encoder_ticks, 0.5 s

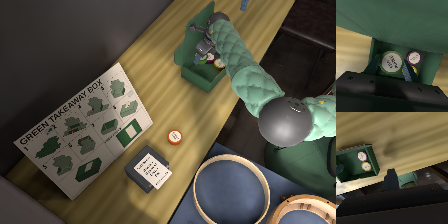R joints 105 38 -86 113 -75 97 -88, 670 -74 222, 0 0 -100, -28 -96 0, 0. L joints 119 44 -119 112 95 -65 48, 769 175 112, 24 -7 -97, -28 -96 0, 59. Torso joints 469. Camera 575 997 976, 21 -49 -84, -92 -39 0
3238,2481,1067,3330,1194,3149,1049,0,3405,2549,695,3322,3129,1308,2594,59,469

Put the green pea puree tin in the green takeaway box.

3238,2481,1067,3330,1194,3149,1049,0,3347,2533,668,3312,3063,1359,2622,48,469
